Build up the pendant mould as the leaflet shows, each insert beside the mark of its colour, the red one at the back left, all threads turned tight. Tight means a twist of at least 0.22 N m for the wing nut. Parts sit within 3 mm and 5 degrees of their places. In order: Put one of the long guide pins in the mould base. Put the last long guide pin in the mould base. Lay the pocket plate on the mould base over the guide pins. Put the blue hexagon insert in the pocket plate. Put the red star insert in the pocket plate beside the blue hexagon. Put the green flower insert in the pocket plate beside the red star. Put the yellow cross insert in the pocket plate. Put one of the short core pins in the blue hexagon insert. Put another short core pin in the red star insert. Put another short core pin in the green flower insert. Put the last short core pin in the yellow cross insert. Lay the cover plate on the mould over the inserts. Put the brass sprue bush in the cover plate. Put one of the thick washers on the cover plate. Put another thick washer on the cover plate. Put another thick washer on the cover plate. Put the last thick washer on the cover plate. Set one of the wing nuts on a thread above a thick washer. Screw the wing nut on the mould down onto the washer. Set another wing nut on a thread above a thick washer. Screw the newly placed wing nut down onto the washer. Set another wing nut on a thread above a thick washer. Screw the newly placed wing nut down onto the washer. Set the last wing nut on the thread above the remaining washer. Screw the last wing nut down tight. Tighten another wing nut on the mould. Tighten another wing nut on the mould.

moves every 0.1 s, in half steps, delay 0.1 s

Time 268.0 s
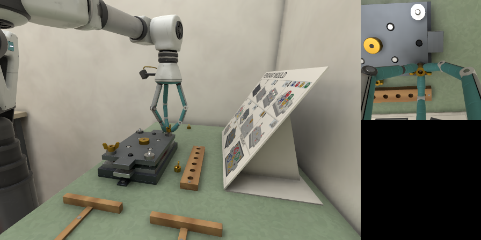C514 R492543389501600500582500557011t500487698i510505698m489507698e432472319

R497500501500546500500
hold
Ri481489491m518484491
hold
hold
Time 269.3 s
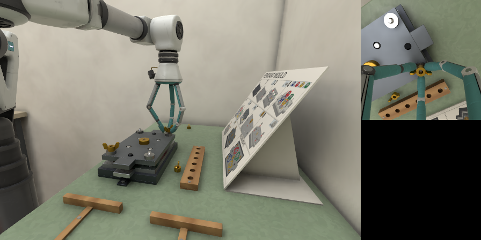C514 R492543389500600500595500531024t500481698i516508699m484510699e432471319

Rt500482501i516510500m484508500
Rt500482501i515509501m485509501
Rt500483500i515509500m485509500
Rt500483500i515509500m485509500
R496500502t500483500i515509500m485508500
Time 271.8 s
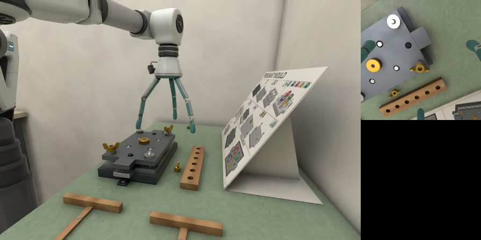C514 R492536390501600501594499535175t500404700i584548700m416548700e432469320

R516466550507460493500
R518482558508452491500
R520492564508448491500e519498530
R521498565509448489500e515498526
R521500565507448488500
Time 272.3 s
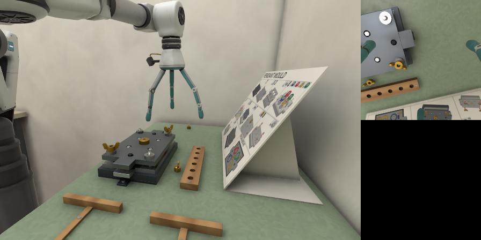C514 R497532403505600508576491564175t500404700i584548700m416548700e436468325

R520502559508450486500
R519506554507456488500
R513508541505468491500
R506506525503482495500
hold
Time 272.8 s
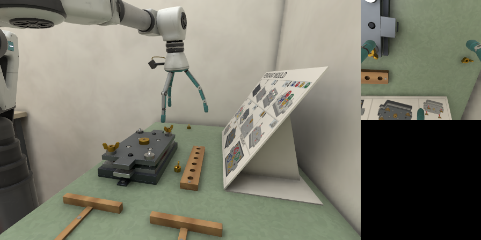C514 R501533413509599514554483582175t500404700i584548700m416548700e438469330

hold
hold
R498520499
R503538499
R508538498
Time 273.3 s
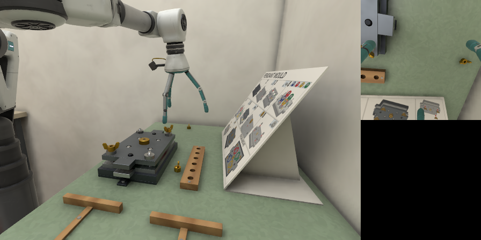C514 R502535414509598515553482583175t500404700i584548700m416548700e438470330

R516522496
R522508495
R525500490
R529500480
R528500470
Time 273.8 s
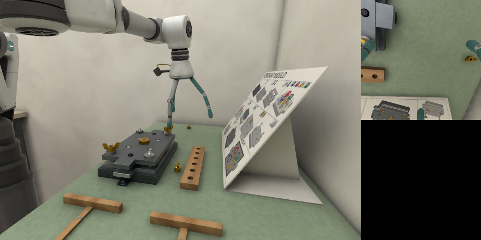C514 R506538412509598515554483583175t500404700i584548700m416548700e439472332

R519500462499498497500
R504502458t500498499e487498476
R484502465
R468500476t500495499
R456500492t500494498
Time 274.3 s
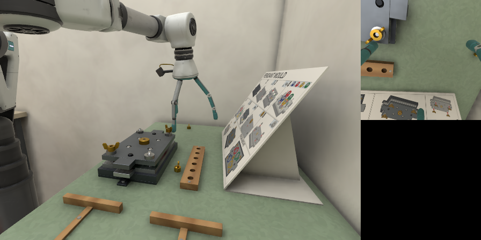C514 R507538405510598515553482583175t500407701i584548700m416548700e437472327

R452500506t500494498
R458500523
R465500535t500496498
R481500542
R497500543
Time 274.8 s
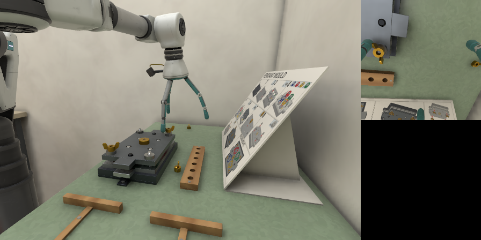C514 R500538408510598515552482583175t500399698i584548700m416548700e436472325

R518500532t500502501
R531500522t500504502
R541500502t500506503
R542502486t500507503e508496514
R538502469t500506502
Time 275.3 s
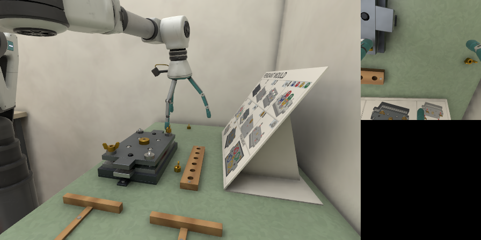C514 R505538413509598515554483582175t500403699i584548700m416548700e439472332

R529502457t500504501
R508502456t500501500
R487500459t500497499
R469500474t500495499
R458500488t500494498
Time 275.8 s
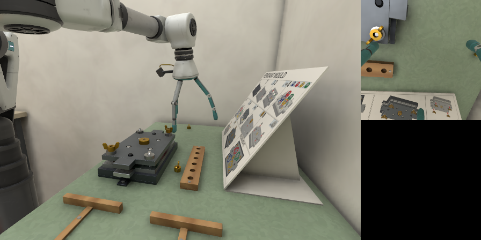C514 R508538405510598515553482583175t500409701i584548700m416548700e437472327

R454502507t500493498
R454502521t500494498
R465502535t500494498
R478500543
R497500543
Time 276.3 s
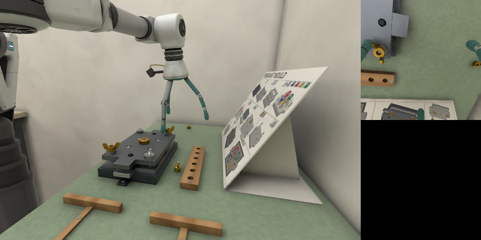C514 R500539408510598515552482583175t500399698i584548700m416548700e436472325

R516500535t500502500
R530500520t500504501
R539500505t500506502e511492523
R541500487t500506502e506492513
R539498470t500506502e502500504
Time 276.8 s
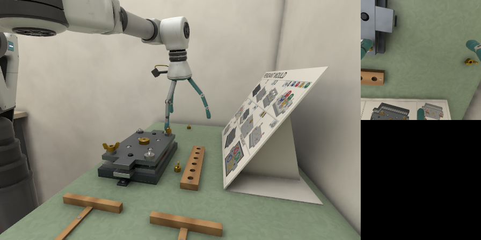C514 R505539413509598515554482582175t500402699i584548700m416548700e439471331

R529500457t500505502e496502491
R511502455t500501501e491508480
R489502460e484506469
R471500471t500495499e484506469
R458500488t500494498e483498471
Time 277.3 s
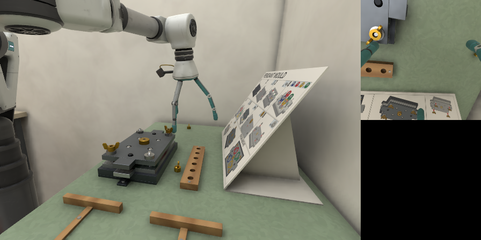C514 R508539405510598515553482583175t500409702i584548700m416548700e437472327

R453500504t500493497e486498477
R454500521t500494497
R463502534t500494498
R478500543t500497499
R494500544
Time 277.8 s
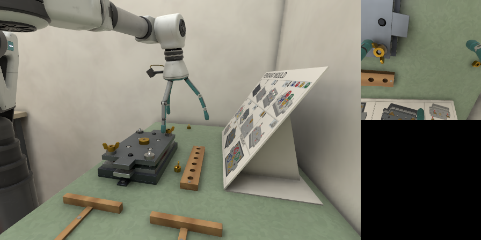C514 R500539408510598515552482583175t500399698i584548700m416548700e436472325

R514500534t500502501
R529500522t500504502
R539500505t500506502
R542500488t500507502
R538500472t500506502
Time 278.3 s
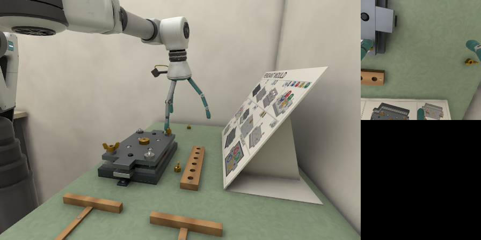C514 R505539413509598515554483583175t500402699i584548700m416548700e439472331

R531502458t500504501
R511502455t500501501
R492502460
R473502472t500496499
R460502485t500494498
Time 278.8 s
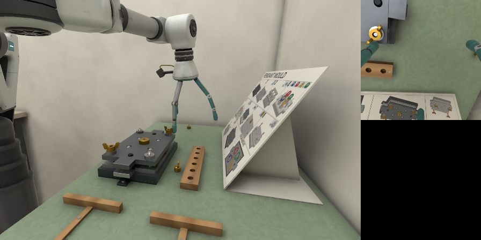C514 R508539405510598515553482583175t500409702i584548700m416548700e437472327

R454502502t500493497
R454502518t500493497e493496489
R461500533
R474500543t500496499
R492498544
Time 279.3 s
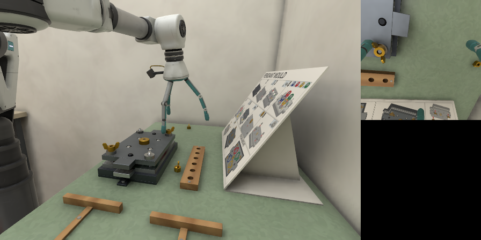C514 R500539408510598515552482583175t500400698i584548700m416548700e436472325

R509500538t500501501
R524500526500506500500t500504501
R532500513500514500500t500506502
R545498492500536500500t500507502
R556498473500558500500t500507503
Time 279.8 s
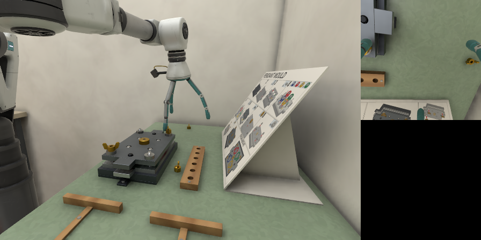C514 R505539412511599514559483579175t500399698i584548700m416548700e439472331

R559498457501568498500t500508503e503496507
R557498446501568498500t500508503
R549498436501564498500t500508503
R540500431499560497500t500509503
R530500427498554499500
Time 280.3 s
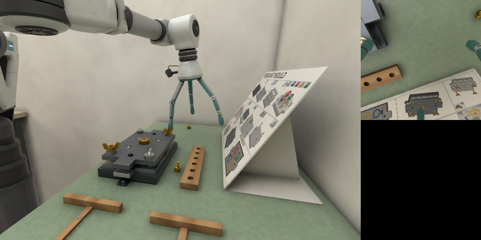C514 R516539402515598508589483541175t500402699i584548700m416548700e439471331

R522500429498546499500
R514500443498530499500t500508503
R508500460497512498500
hold
hold
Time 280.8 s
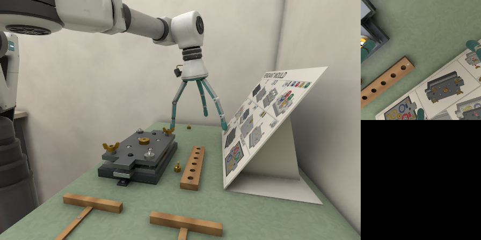C514 R519539395517598505597482517175t500403700i584548700m416548700e438472329

Rt500508502
hold
R501502487
R499502497
R496502507
